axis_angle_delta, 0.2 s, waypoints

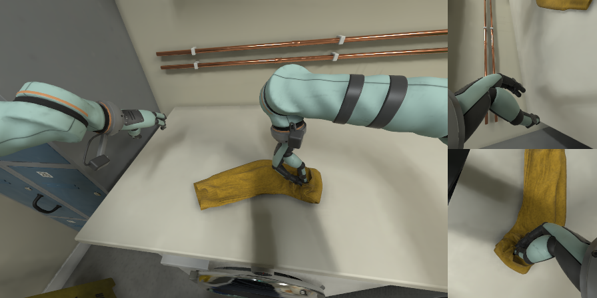R 493 -79 31, -23 -75 -62, 17 59 -79, 0, tips 15 39 102, 18 47 106, 7 45 105. L 530 326 104, 48 44 -76, -73 68 -7, 52, tips 13 -7 105, 18 -72 106, 3 -71 105. Base. Head 15 24. Camera 254 25 330, 70 23 -67, 24 -97 -8

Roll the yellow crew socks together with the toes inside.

right position: 0.1 0.2 0.0; rotation: 0.36 -0.79 0.50 0.1; thumb: 0.0 1.3 -0.7; index: -0.2 -1.5 -0.7; middle: -0.3 -0.6 -0.3
left gripper: 5.3; thumb: 0.0 0.0 0.0; index: 0.0 0.0 0.0; middle: 0.0 0.0 0.0
base: 0.0 0.0 0.0
head: 0.0 0.1
